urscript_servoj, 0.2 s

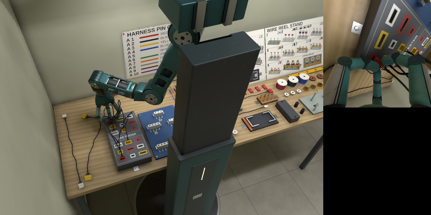R joints -50 13 83 -13 -93 -125, 272 271 841, -47 -4 -88, -88 13 46, 14, tips 0 -5 129, 18 10 138, -18 10 138. Torso joints 775. Base. Camera -630 386 1924, 61 -26 -75, -38 -93 2
servoj([-0.8804, 0.2244, 1.4513, -0.2328, -1.6317, -2.1886])
rq_move(231)
set_thumb([0.000, -0.005, 0.129])
set_index([0.018, 0.010, 0.138])
set_middle([-0.018, 0.010, 0.138])
set_torso([0.775])
set_base([0.000, 0.000, 0.0000])

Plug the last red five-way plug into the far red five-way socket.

servoj([-0.8801, 0.2243, 1.4518, -0.2340, -1.6315, -2.1883])
rq_move(254)
set_thumb([0.000, -0.004, 0.129])
set_index([-0.006, -0.004, 0.119])
set_middle([0.006, -0.004, 0.119])
